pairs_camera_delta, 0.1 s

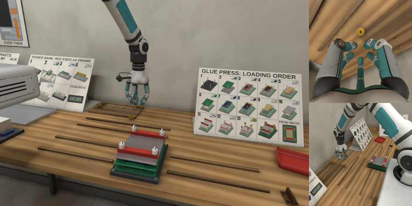R -81 -11 864, -5 94 32, 30 -30 91, 36, tips 0 -26 147, 25 -8 146, 15 21 147, -15 21 146, -25 -8 146. Base. Camera 361, 4 -95 -32

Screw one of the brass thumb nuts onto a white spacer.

position x=-23 y=+32 z=-5 rotation rx=+0.0 ry=+0.0 rz=+0.1 grip=-1 thumb thumb_x=+0 thumb_y=+1 thumb_z=+0 index index_x=-1 index_y=+0 index_z=+0 middle middle_x=+0 middle_y=-1 middle_z=+0 ring ring_x=+0 ring_y=+0 ring_z=+0 little little_x=+1 little_y=+0 little_z=+0 | base forward=+0 left=+0 turn_left=+0.0
